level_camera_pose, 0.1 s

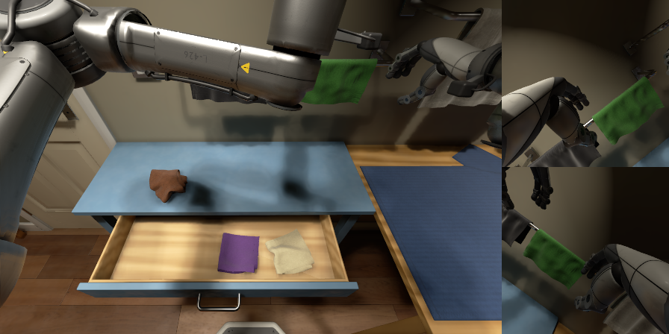R 330 222 451, -8 85 52, -11 -52 85, 47, tips 13 19 134, 25 83 136, 7 83 135, -11 83 131. L 113 160 485, 10 82 56, -14 57 -81, 55, tips 13 -16 134, 25 -87 136, 6 -87 136, -12 -87 132. Base. Head 0 47. Camera 1412, 0 73 68, 100 0 0
R583555363492585552489448585047t500500500i500500500m500500500r500500500 L528540371510582556486557419055t500500500i500500500m500500500r500500500 B500500500 E500500

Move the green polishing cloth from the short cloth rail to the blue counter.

R582550366492583555490444582047i500499500 L529540373509582556486557419055m500501500 E499500
